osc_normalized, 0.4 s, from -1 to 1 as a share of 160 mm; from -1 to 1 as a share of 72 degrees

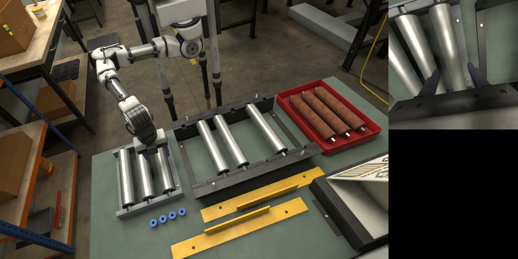R 638 -271 97, 0 0 -100, -1 100 0, 64. Base. Camera 1137 -170 768, -65 8 -76, 28 95 -15

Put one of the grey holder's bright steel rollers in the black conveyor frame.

[-0.002, -0.004, -0.301, 0.000, 0.000, 0.000, -0.17, 0.000, 0.000, 0.000]
